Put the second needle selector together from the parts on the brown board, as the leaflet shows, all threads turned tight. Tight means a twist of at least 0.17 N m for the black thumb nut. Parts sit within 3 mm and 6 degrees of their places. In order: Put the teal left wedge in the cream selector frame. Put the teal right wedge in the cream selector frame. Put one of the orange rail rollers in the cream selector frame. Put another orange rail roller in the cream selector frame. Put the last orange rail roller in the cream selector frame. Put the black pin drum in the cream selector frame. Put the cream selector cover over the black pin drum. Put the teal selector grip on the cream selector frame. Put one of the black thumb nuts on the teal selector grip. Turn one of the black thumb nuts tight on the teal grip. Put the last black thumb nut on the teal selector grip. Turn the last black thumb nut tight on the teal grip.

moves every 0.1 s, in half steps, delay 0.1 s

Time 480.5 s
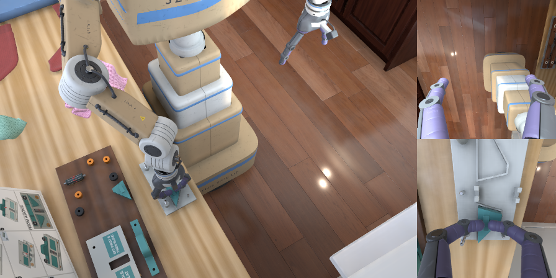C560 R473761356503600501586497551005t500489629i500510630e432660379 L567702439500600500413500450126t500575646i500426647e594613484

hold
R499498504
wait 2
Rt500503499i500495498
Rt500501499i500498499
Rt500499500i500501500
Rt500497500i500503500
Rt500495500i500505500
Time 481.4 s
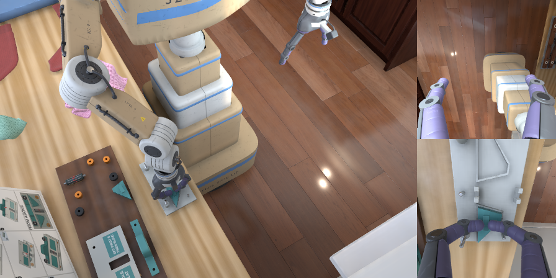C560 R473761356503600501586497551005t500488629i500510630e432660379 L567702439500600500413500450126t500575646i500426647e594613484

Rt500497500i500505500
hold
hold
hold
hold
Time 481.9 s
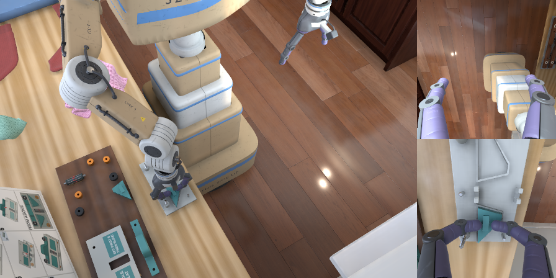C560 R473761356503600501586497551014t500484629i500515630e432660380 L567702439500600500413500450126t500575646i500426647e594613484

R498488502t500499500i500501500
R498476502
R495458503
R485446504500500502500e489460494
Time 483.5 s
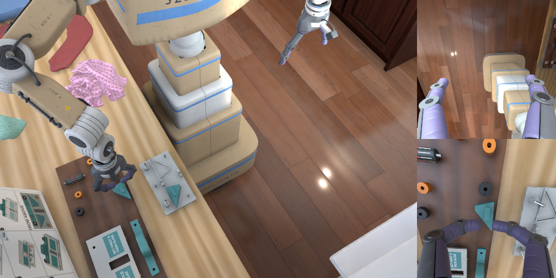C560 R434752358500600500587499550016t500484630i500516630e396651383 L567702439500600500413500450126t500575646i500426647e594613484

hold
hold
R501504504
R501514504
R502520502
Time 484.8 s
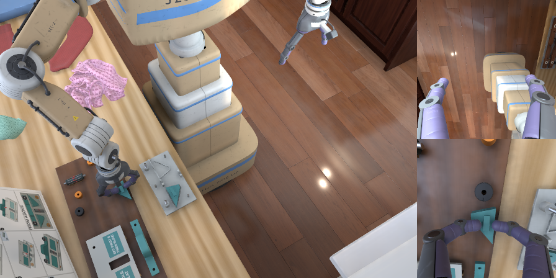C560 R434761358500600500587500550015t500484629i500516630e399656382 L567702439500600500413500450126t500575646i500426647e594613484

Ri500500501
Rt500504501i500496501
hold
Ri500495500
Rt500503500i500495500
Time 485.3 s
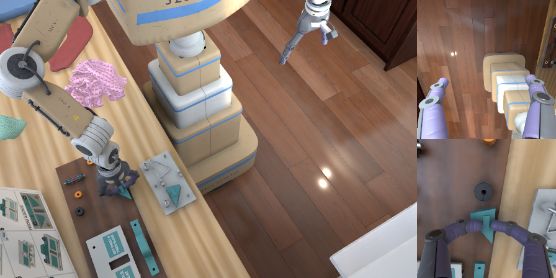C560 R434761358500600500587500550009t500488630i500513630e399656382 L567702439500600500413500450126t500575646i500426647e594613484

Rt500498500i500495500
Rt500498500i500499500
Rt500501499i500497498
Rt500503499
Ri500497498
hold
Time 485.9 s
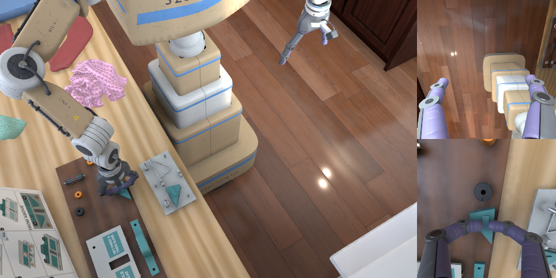C560 R434761358500600500587500550005t500488629i500510630e399656382 L567702439500600500413500450126t500575646i500426647e594613484

Ri500496499
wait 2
R499492504
R499486504
R500482502
R500478502500498500500t500504498i500495497
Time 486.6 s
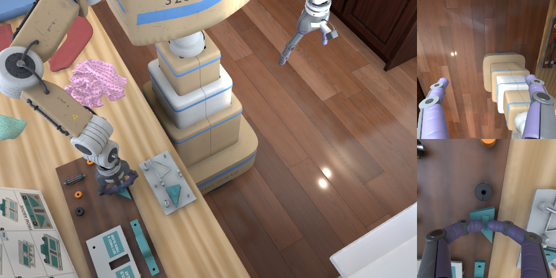C560 R434759359500600500587500550005t500488629i500509630e398655382 L567702439500600500413500450126t500575646i500426647e594613484

R501474504500480500500
R507472505500460500500
R514472512500442500500
R520474515500430500500
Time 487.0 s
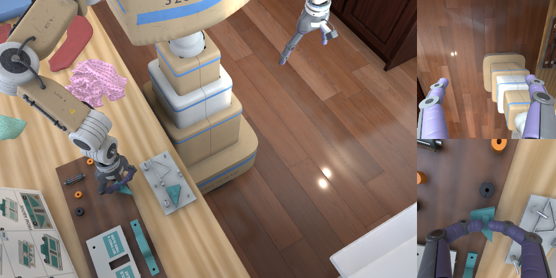C560 R435755359501600500575499566005t500488629i500509630e397653382 L567702439500600500413500450126t500575646i500426647e594613484

R526478518500424502500
R528482520500426502500
R528484520500424500500
R529486520500424500500
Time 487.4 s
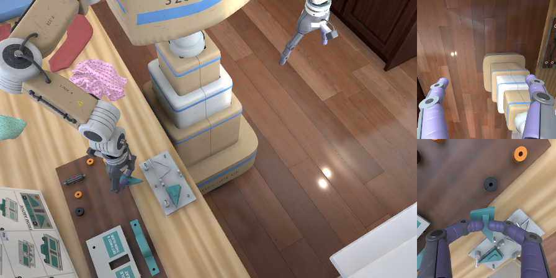C560 R441751363500600500528500596005t500488629i500509630e400649381 L567702439500600500413500450126t500575646i500426647e594613484

R529488520500424500500
R529488520500424500500
R529486522500424500500e521498495 Le499502496
R529486522500424500500e521502495
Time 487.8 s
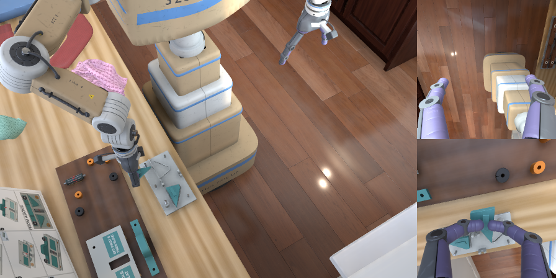C560 R447749366500600500470500595005t500488629i500509630e405647380 L567702439500600500413500450126t500575646i500426647e594613484

R529488520500426498500
R529488520500426498500
R529488520500426500500
R529492522500426500500
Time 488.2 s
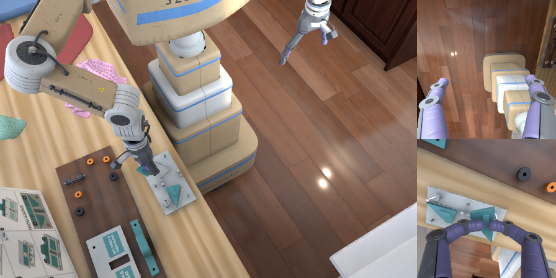C560 R453746370500600500424500564005t500488629i500509630e409646380 L567702439500600500413500450126t500575646i500426647e594613484

R528500520500424500500
R526510518500426500500
R520520515500426500500e527516496 Le499502496
R513526510500426498500e519522497
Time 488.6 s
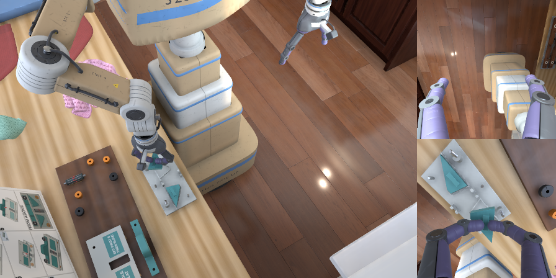C560 R460748374499600500401499512005t500488629i500509630e416645379 L567702439500600500413500450126t500575646i500426647e594613484

R507530507500424498500e512530498
R503532505498426500500e510528499
R501528504498444500500
R500518502500468498500
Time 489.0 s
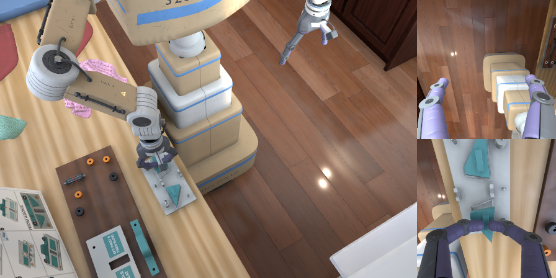C560 R461756375499600500411499455005t500488629i500509630e419652378 L567702439500600500413500450126t500575646i500426647e594613484

R500508502500486498500
hold
hold
R498502502502500500500
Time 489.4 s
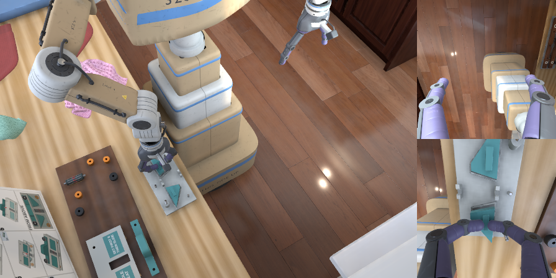C560 R461757375500600500414500450005t500488629i500509630e419653378 L567702439500600500413500450126t500575646i500426647e594613484

R498508500504500499500
R500508500
R500504502
R499502504
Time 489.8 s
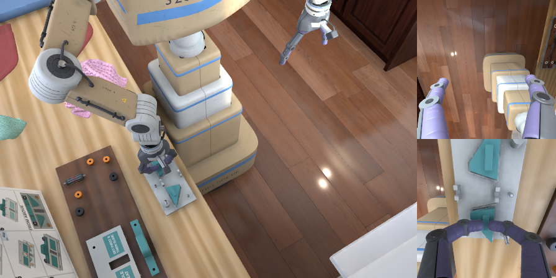C560 R461759375501600502414502450005t500488629i500509630e419654378 L567702439500600500413500450126t500575646i500426647e594613484

R500502502e502512500
R500504502e502516500
R498504502e502516500
Re502512500
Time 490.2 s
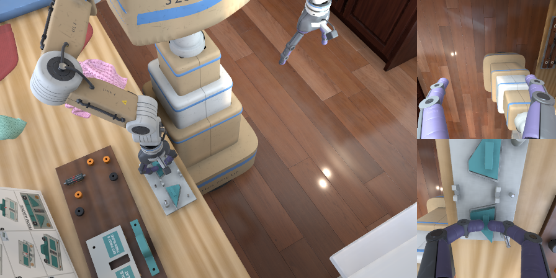C560 R461761375500600502414502450005t500488630i500509630e419656378 L567702439500600500413500450126t500575646i500426647e594613484

R500498502
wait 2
Rt500502499i500497499
Rt500499500i500499500
Rt500498500i500502500
Rt500495500i500505500
Rt500497500
Rt500498500i500504500
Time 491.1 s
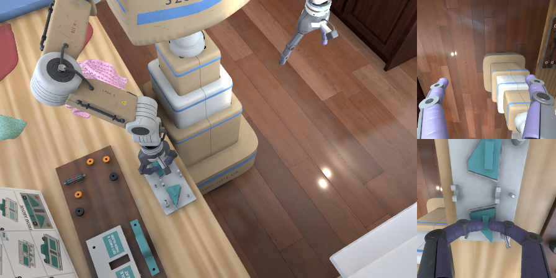C560 R461761375501600502414502450010t500485630i500512630e419657378 L567702439500600500413500450126t500575646i500426647e594613484

Ri500503500
hold
R500492502
R500482502
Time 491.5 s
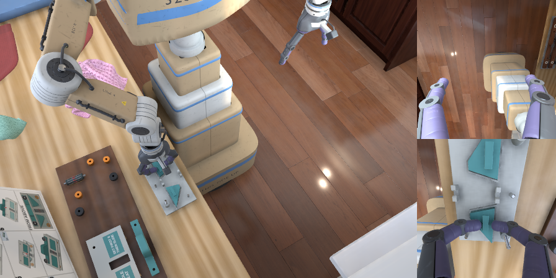C560 R461761375501600502414502450015t500484630i500515630e419657378 L567702439500600500413500450126t500575646i500426647e594613484

R500468502
R500456502
R500448502
R500444502
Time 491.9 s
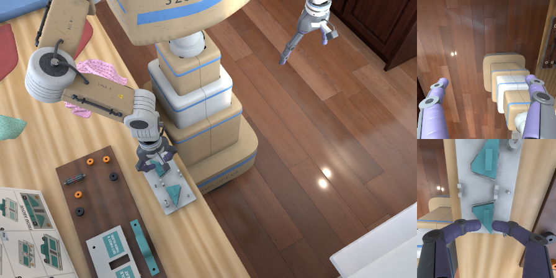C560 R461754375501600502414502450015t500484630i500516630e417653378 L567702439500600500413500450126t500575646i500426647e594613484

R500450502
R500462502
R500478502
R500490502
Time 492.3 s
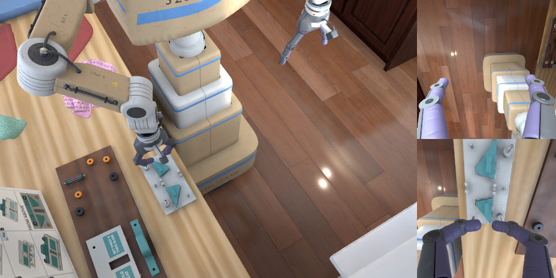C560 R461745375501600502414502450015t500484630i500516630e415647379 L567702439500600500413500450126t500575646i500426647e594613484

hold
R500496502
hold
Rt500498503i500502503
Rt500486512i500514512
Rt500467518i500535518
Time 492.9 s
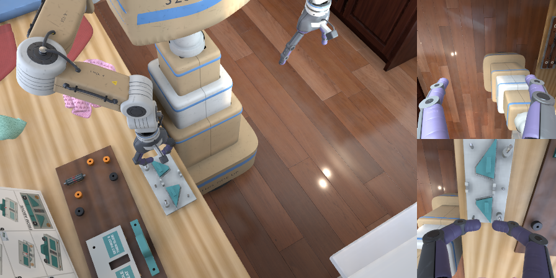C560 R461744375501600502414502450023t500480634i500519635e415646379 L567702439500600500413500450126t500575646i500426647e594613484

Rt500452514i500548514
Rt500460505i500543504
Rt500475498i500527498
Rt500488497
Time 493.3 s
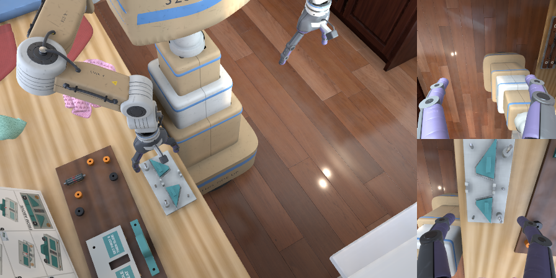C560 R461744375501600502414502450122t500431648i500569648e415646379 L567702439500600500413500450126t500575646i500426647e594613484

hold
hold
hold
R498498502t500513501i500488500
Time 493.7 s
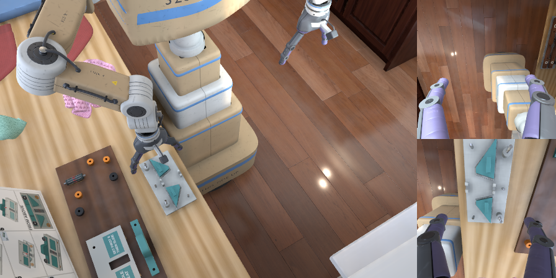C560 R461744375501600502414502450126t500425646i500573647e415646379 L567702439500600500413500450126t500575646i500426647e594613484

R494498503t500513500
R489496505t500511500i500489500
R485496506t500507499i500490499
R479496505t500506500i500489500
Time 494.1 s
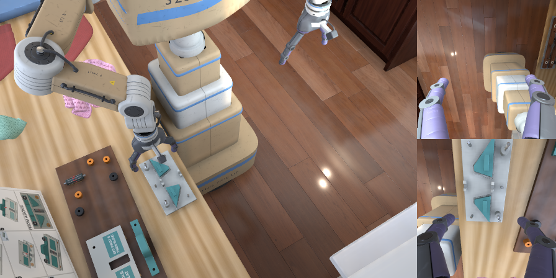C560 R459744375501600502414502450106t500439646i500561647e413646379 L567702439500600500413500450126t500575646i500426647e594613484

R475496507t500506500i500489500
R471496508500498502500t500506500i500488500
R467496507t500507500i500489500
R460496509498500500500t500507500i500488500
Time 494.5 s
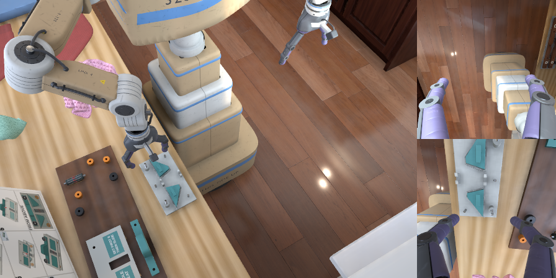C560 R453744377500600502414501449081t500448646i500545647e407646380 L567702439500600500413500450126t500575646i500426647e594613484

R454494510t500508500i500488500
R452494512498500502500t500508500i500488500
R448496513t500508500i500488500
R448496513t500508500i500488500
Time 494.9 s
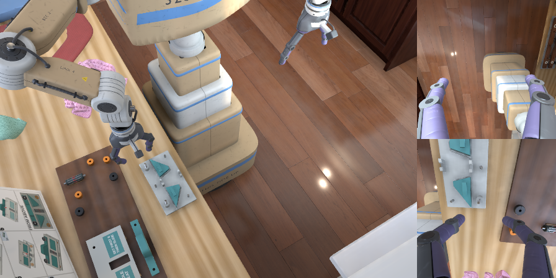C560 R442743379500600500414500449057t500458646i500531647e396646383 L567702439500600500413500450126t500575646i500426647e594613484

R446494511t500511500i500494500
R446494513t500512500i500495500
R448494513t500512500
R452498512t500501499i500495499
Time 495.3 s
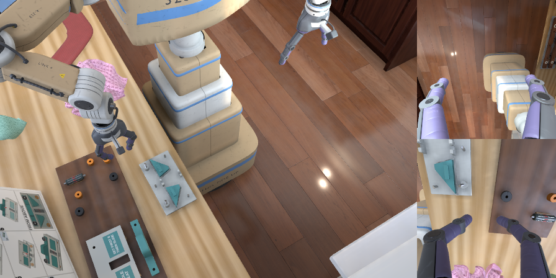C560 R431743381500600500414500449039t500469646i500524647e387647387 L567702439500600500413500450126t500575646i500426647e594614484

R456500510t500504499i500491498
R460504509i500498500
R467508507t500507499i500496498
R477514507t500503501i500505501
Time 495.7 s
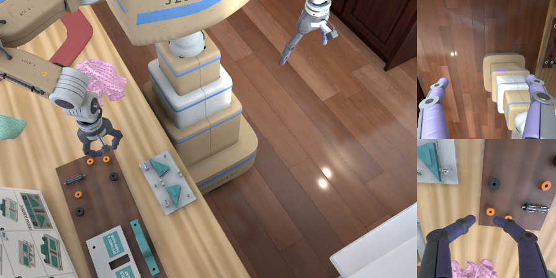C560 R421744382500600501414500449027t500475645i500519646e376649394 L567702439500600500413500450126t500575646i500426647e594614484

R483518506
R491516505
R498512502498500500500
R502508502
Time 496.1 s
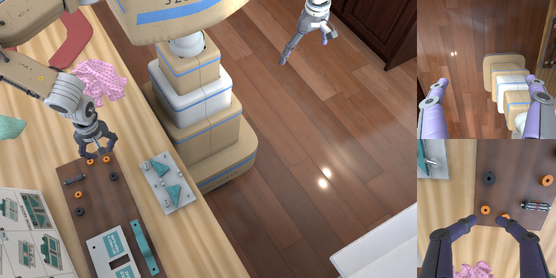C560 R419748383500600500414500449030t500476646i500523647e375651395 L567702439500600500413500450126t500575646i500426647e594614484

R502504502
hold
hold
hold
R502506502
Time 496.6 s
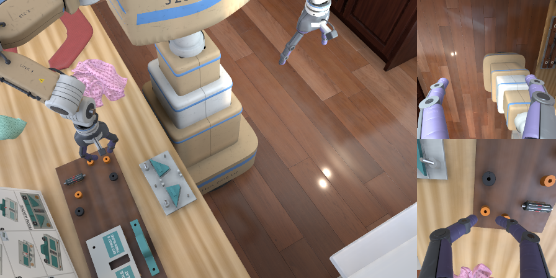C560 R419749383500600500414500449030t500476646i500523647e375651395 L567702439500600500413500450126t500575646i500426647e594614484

R504514503
R504520503
R504524503
R501524504
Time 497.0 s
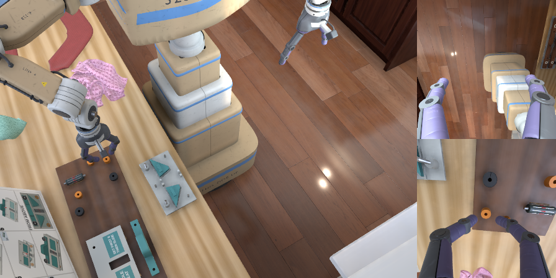C560 R420753383500600500414500449030t500476646i500523647e377652394 L567702439500600500413500450126t500575646i500426647e594614484

R501520504e506518497
R502514502
R500510502
hold
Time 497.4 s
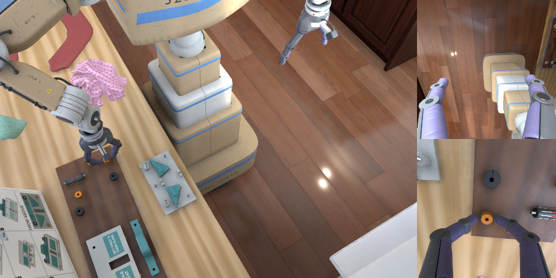C560 R420758383500600500414500449030t500476646i500523647e378656393 L567702439500600500413500450126t500575646i500426647e594613484

hold
hold
Rt500506500i500495500
hold
Rt500506500i500495500
